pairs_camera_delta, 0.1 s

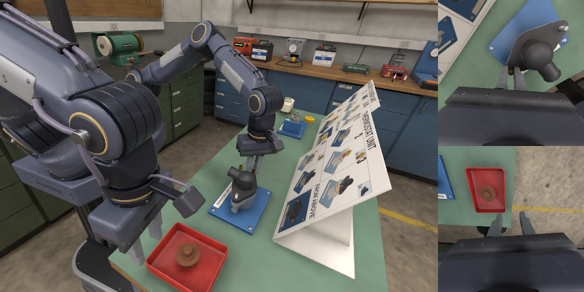R -117 159 337, -6 84 54, -36 49 -80, 36. L 103 75 639, -6 83 55, -97 8 -22, 12. Camera 493, 6 -84 -54

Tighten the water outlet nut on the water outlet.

R: position x=+0 y=+0 z=+0 | L: position x=+1 y=+2 z=-2 rotation rx=-2.0 ry=+24.0 rz=+15.2 grip=-12
